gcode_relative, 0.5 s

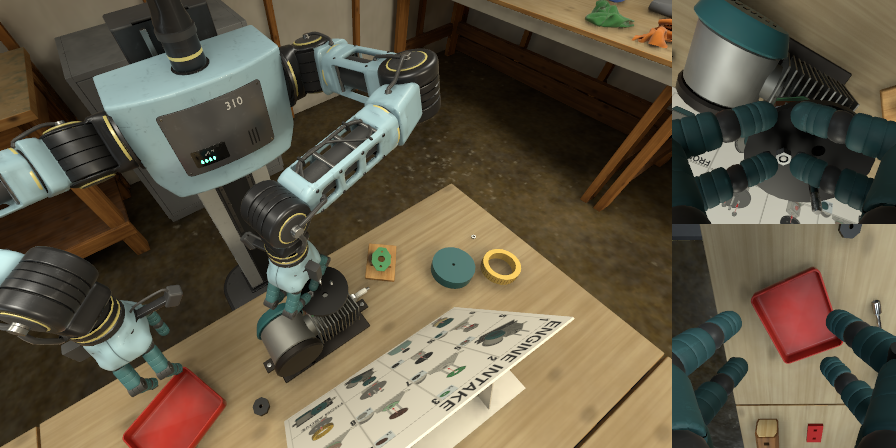R 411 -264 216, 0 0 -100, 100 0 0, 54, tips 18 -35 131, 19 35 131, -19 34 131, -19 -35 131. L 429 -25 181, 0 0 -100, -47 88 0, 7, tips 19 11 109, 19 -11 109, -19 -11 109, -19 12 109. Base. Camera 706 -87 723, -54 28 -79, 54 84 -7

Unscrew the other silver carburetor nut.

T1 G91 G1 X0.0 Y0.0 Z0.0 A0.0 B0.0 C0.0 S53.9
T2 G91 G1 X1.4 Y-1.4 Z0.5 A0.1 B0.0 C6.9 S0.0
T2 M100 (thumb) 0.0 -5.2 -0.2
T2 M100 (index) 0.0 5.4 -0.1
T2 M100 (middle) 0.0 4.8 0.3
T2 M100 (ring) 0.0 -5.2 -0.3
